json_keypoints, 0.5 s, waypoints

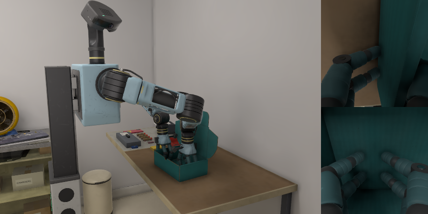R 458 -40 18, 0 -1 -100, -10 99 -1, 24, tips 19 -22 131, 19 18 130, -19 18 130, -19 -21 131. L 412 128 19, 1 -14 -99, 11 -98 14, 3, tips 19 23 129, 19 3 125, -19 4 123, -19 22 130. Base. Camera -161 -1110 541, 40 90 -17, 91 -41 -1
{"right": {"points": [457.3, -39.3, 138.0, 460.0, -62.0, 18.1, 455.3, -18.1, 17.8], "thumb": [18.6, -22.4, 130.8], "index": [18.6, 17.9, 129.6], "middle": [-18.6, 18.0, 129.7], "ring": [-18.6, -21.4, 130.7]}, "left": {"points": [410.6, 144.4, 138.1, 413.4, 116.8, 20.8, 410.9, 139.3, 17.7], "thumb": [18.6, 22.6, 128.6], "index": [18.6, 3.5, 125.5], "middle": [-18.6, 3.6, 122.8], "ring": [-18.6, 22.0, 129.6]}, "base": [0.0, 0.0, 0.000]}

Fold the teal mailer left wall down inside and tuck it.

{"right": {"points": [456.0, -39.8, 129.1, 458.9, -63.3, 9.1, 453.8, -16.2, 9.1], "thumb": [18.6, -22.3, 131.3], "index": [18.6, 21.0, 130.5], "middle": [-18.6, 21.1, 131.0], "ring": [-18.6, -21.3, 130.7]}, "left": {"points": [408.9, 155.3, 139.6, 413.4, 115.3, 25.8, 410.9, 140.2, 19.8], "thumb": [18.6, 24.8, 128.7], "index": [18.6, 1.2, 125.7], "middle": [-18.6, 1.4, 122.9], "ring": [-18.6, 24.2, 129.7]}, "base": [0.0, -0.1, 0.000]}
